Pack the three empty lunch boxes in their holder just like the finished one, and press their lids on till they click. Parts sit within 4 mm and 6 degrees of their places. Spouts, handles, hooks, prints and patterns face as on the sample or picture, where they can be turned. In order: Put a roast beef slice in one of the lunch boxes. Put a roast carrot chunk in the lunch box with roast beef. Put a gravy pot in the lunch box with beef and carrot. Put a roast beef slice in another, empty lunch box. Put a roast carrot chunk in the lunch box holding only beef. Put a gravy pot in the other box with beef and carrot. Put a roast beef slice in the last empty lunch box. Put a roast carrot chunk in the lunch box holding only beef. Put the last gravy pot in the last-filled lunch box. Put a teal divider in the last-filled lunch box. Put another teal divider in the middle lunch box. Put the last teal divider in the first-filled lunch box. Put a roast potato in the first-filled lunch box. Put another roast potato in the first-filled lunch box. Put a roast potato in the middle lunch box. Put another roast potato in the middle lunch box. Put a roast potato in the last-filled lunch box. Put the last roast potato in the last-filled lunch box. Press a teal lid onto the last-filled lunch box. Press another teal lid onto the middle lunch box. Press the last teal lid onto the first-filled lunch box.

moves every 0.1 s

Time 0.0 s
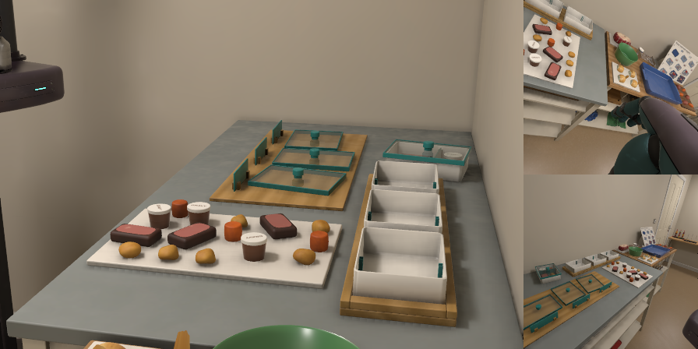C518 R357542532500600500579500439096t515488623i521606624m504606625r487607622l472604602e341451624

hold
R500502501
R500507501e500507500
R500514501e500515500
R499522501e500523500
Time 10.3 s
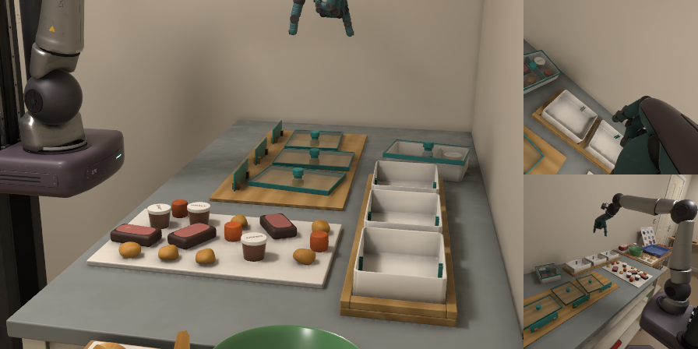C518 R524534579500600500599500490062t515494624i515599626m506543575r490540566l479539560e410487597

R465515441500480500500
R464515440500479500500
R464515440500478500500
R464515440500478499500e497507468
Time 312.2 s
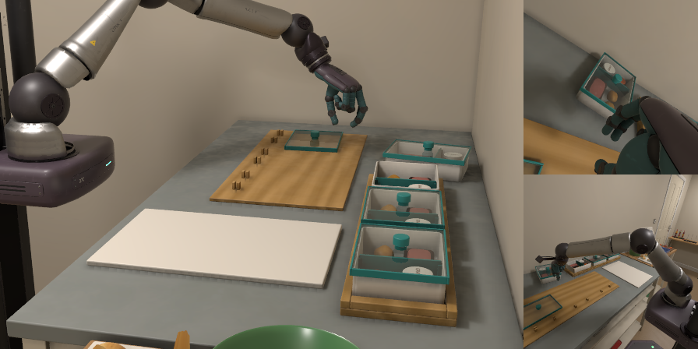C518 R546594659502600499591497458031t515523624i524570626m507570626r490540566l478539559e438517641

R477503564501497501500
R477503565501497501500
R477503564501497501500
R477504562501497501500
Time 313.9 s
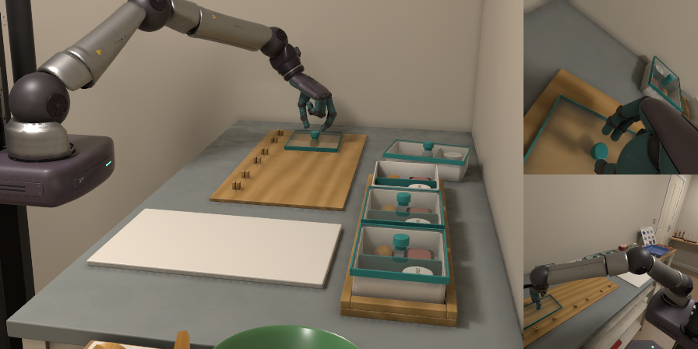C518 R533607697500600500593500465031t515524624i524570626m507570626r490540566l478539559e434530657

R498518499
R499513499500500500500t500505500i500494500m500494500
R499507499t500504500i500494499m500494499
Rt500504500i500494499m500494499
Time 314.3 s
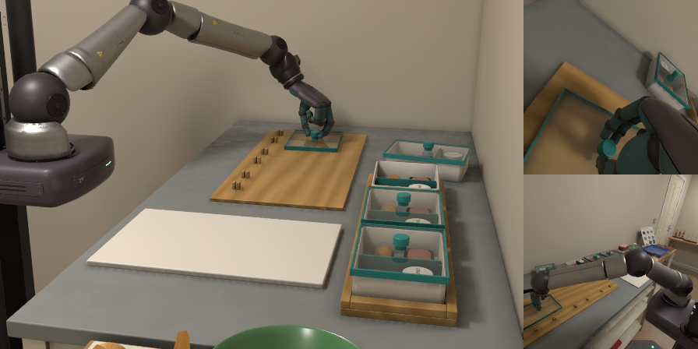C518 R533611697500600500594500465019t515529624i524562625m507563626r490540566l478539559e434533658

Rt500499500i500494500m500499500
Rt500501500i499500500m500499500
Rt501506499i499500500m499498499r500500499l501500499
Rt501509498i499500499m499497499r500500497l501500497
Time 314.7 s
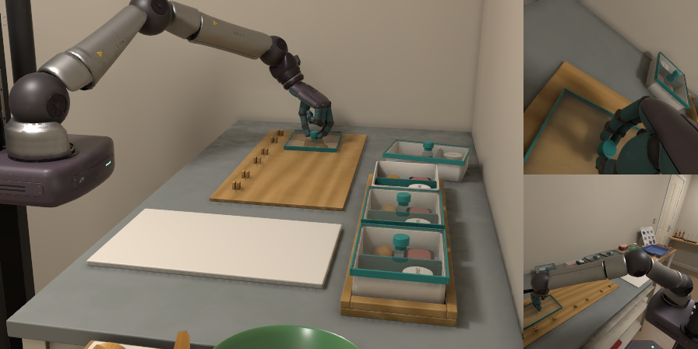C518 R533611697500600500594500465018t515528625i524561625m506562625r490540565l479539559e434533658

Rt501509498i500497499m500496499
Rr500500497
R499494499m500495498r500500497l500500498
R499484498t500507498i499497499l500500498
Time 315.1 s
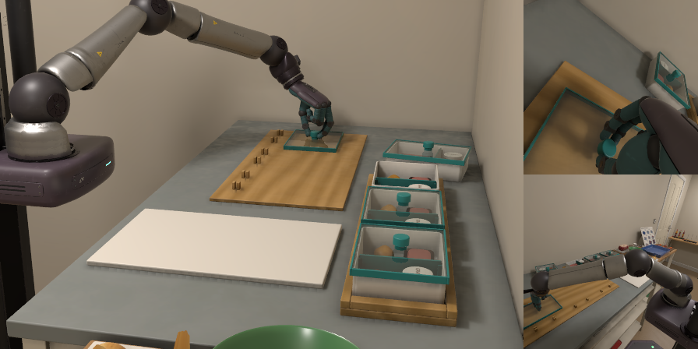C518 R533611697500600500593500465017t515529624i524561625m507562626r490540562l479539556e434533658

R501476493
R504471484r500501498l500501498
R508475470
R513481454
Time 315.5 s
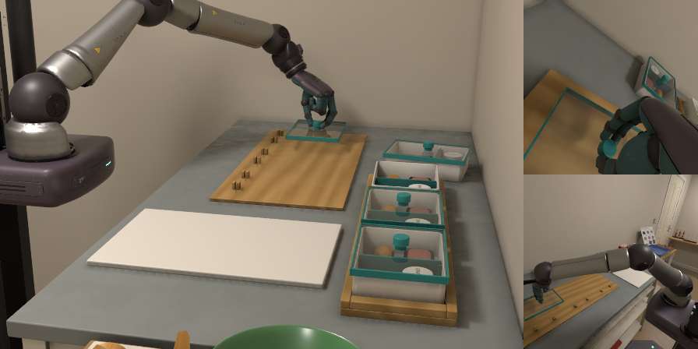C518 R535603691500600500594500465017t515529624i524560625m506562625r490541559l478540554e434528655

R518485442500501500500r500501499
R520487436
R520488434
R520489433
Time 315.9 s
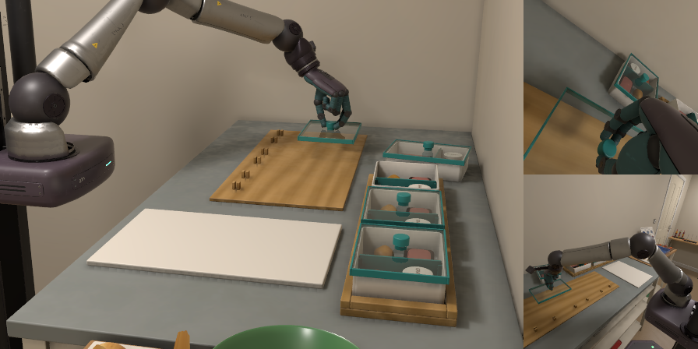C518 R542599670499600500593501464017t515529624i524560625m506562625r490541559l478540553e436520646

R520490432
R521491432
R521492432500501499500
R520494432
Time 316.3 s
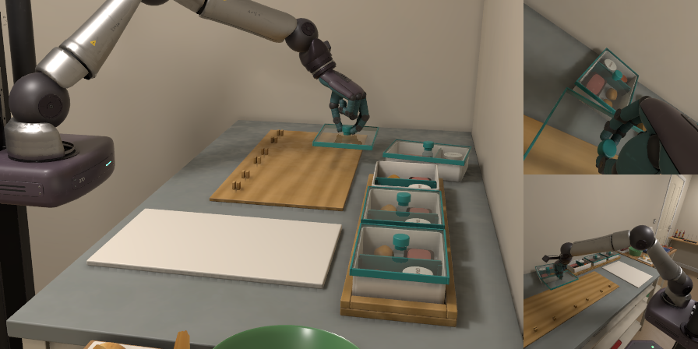C518 R549596647500600500593500463017t515529624i524560625m506562625r490541559l478540553e440515636

R520495432
R520496432t499507498r500501499
R521496432
R521496432
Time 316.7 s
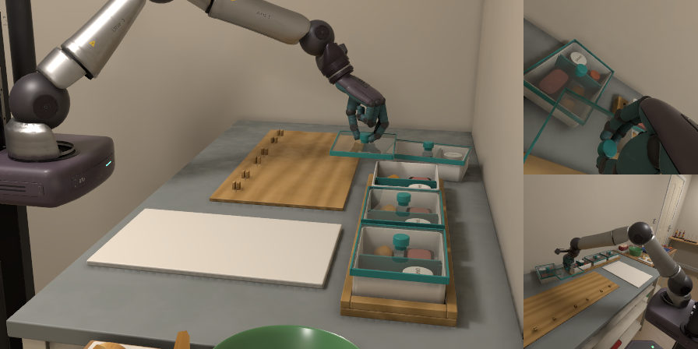C518 R556595624500600500593500463017t514529624i524560625m506562625r490542558l478540553e445513625

R521497432
R521498432500501499500
R520497433
R519497435
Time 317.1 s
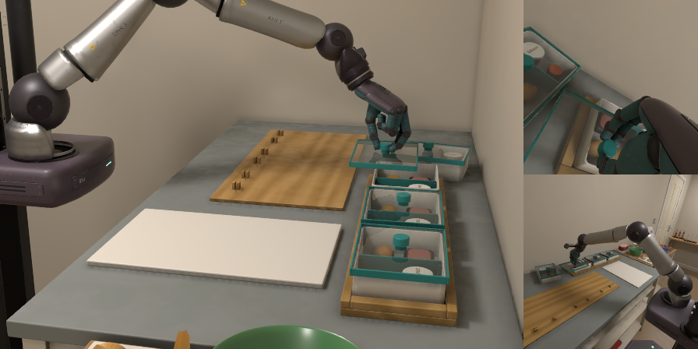C518 R563595602501600500593500462017t514529624i524560625m506562625r490542558l478540553e451514613

R517498442
R514499452
R510501465
R505506478
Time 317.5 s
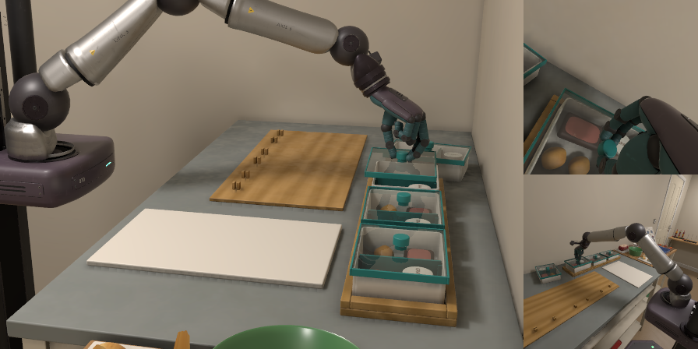C518 R568595586501600500593500462017t514529624i524560625m506562625r490542558l478540553e456517603

R502507489
R500505495
hold
R499500499500501500500
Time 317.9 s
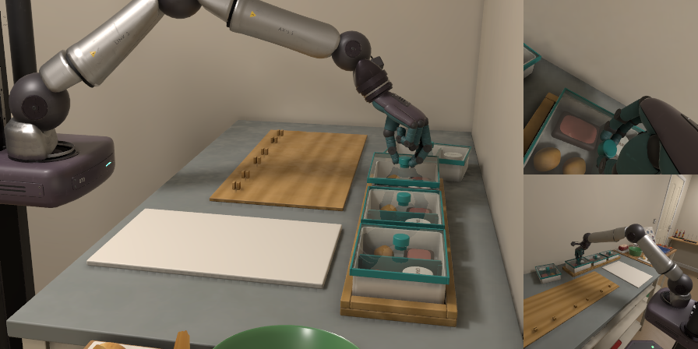C518 R569597585501600500593499462017t514529624i524560625m506562625r490542558l478540553e457519602

hold
hold
R499499499
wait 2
R501499500499498500500
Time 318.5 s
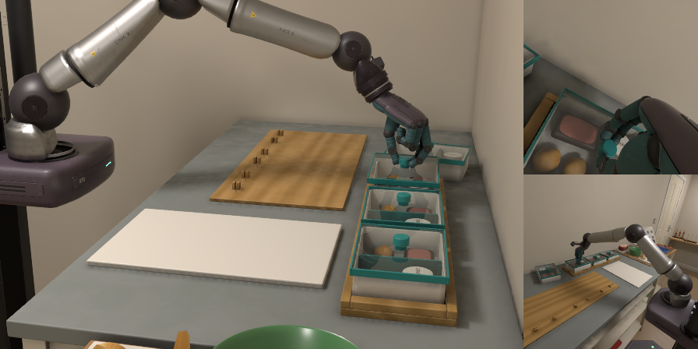C518 R569597585501600500592499461017t514529624i524560625m506562625r490542558l478540553e457519602

R502500500
R502500500499498500500
R501500499
R500501499
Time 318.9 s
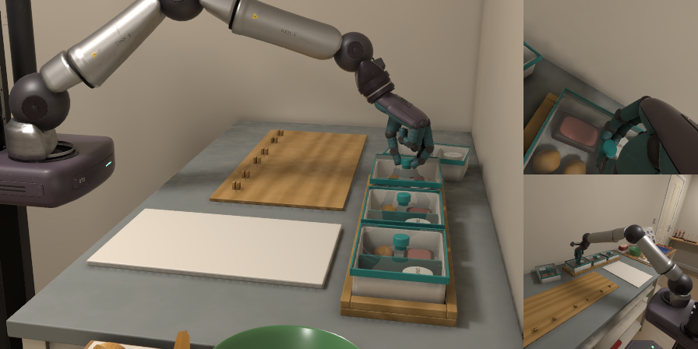C518 R570597585500600499593499463017t514529624i524560625m506562625r490542558l478540553e458520602

R499503499
R499505499
R498505500
hold
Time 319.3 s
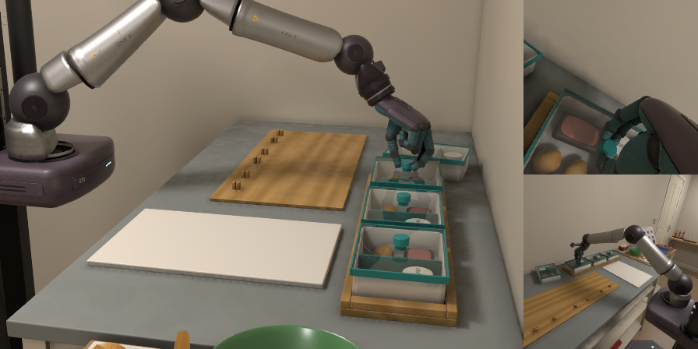C518 R570599585500600499593499464017t514529624i524560625m506562625r490542558l478540553e458520602

R499501500
R499500499
hold
hold
hold
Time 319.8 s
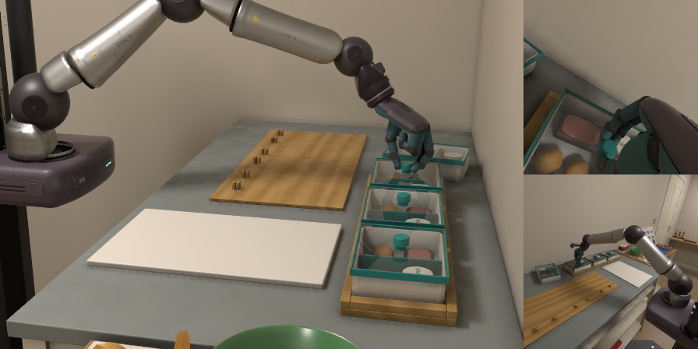C518 R570600585501600499593499464017t514529624i524560625m506562625r490542558l478540553e459521602

hold
R499504499
R499508499
R499513499
R498517499
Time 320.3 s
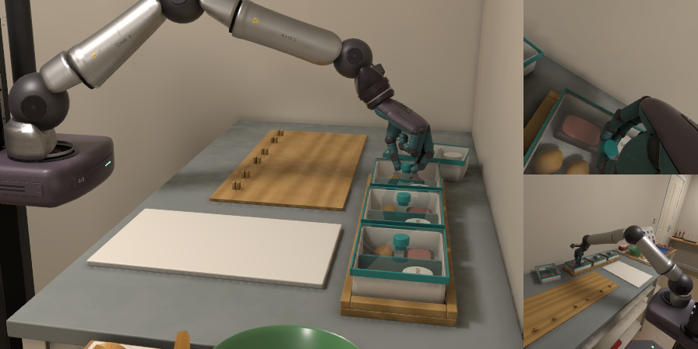C518 R570600585501600499593498464017t514528624i523559625m506561625r490542558l478540553e459521602

R498520499
R498523499t502508499
R498523499
R498523499
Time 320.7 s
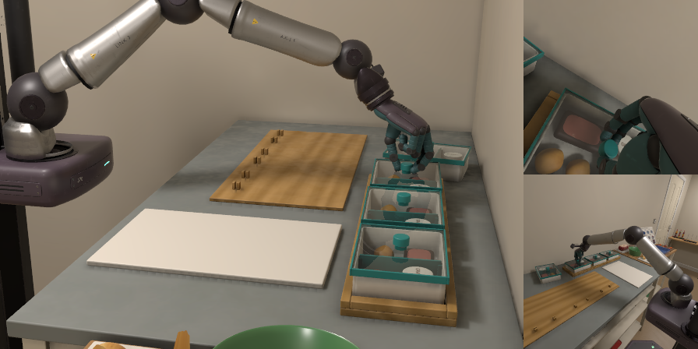C518 R570601585502600499593498464017t514528624i523559625m506561625r490542558l478540553e460522602

R498523499499500501500
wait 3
R498516499
R498510499
R498504499
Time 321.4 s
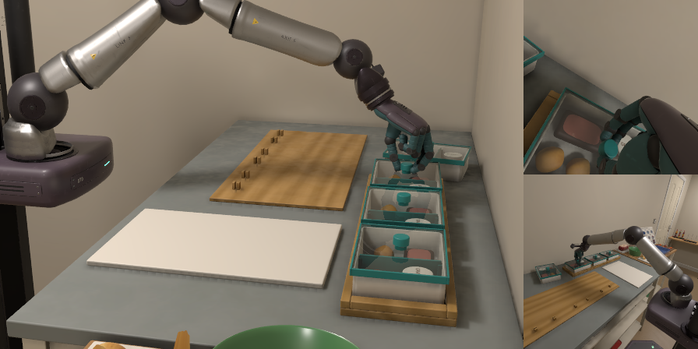C518 R570601585501600499593499464017t514528624i524560625m506561625r490542558l478540553e459522602

R498498499
R498496499
R498494499
hold
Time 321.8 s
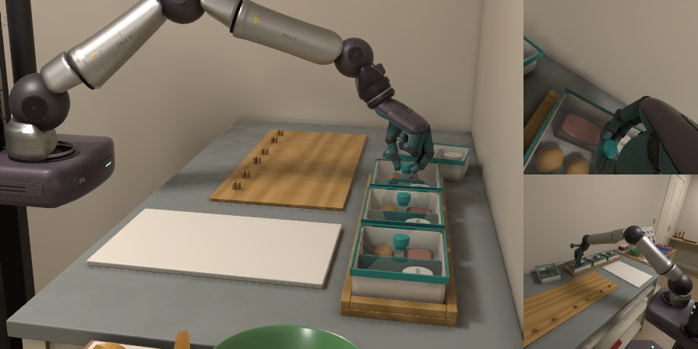C518 R570600585500600499593499464017t515529624i524560625m506561625r490542558l478540553e459521602

hold
hold
hold
hold
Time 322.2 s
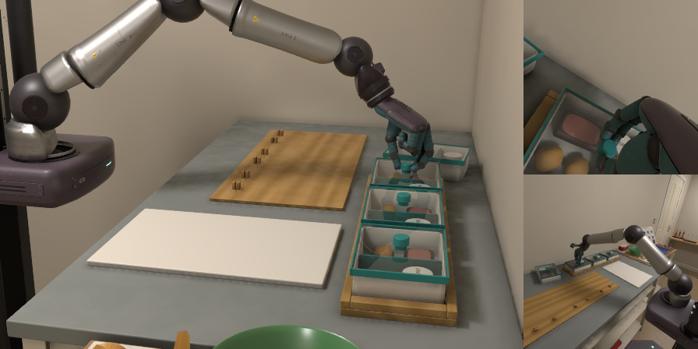C518 R570600585501600498593499464017t515529624i524560625m506562625r490542558l478540553e458520602

hold
hold
R499499499
R499500499t500506499m500496499
R499501499t500502500i500499500m500499500
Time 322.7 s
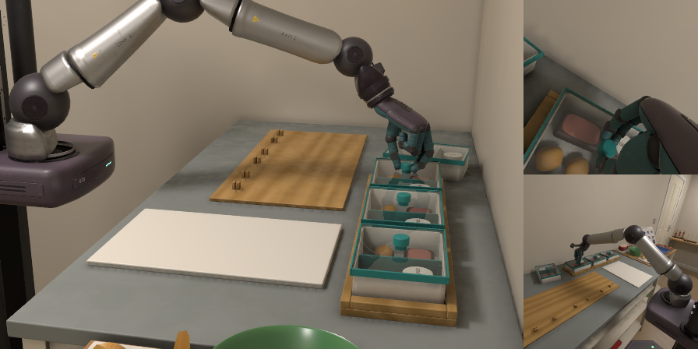C518 R570600585501600498593499464018t515528625i524560625m506562626r490542558l478540553e458520602

Rt500499500i500501500m500501500
Rt500497500i500504500m500503500
Rt500496500i500505500m500505500
Rm500504500
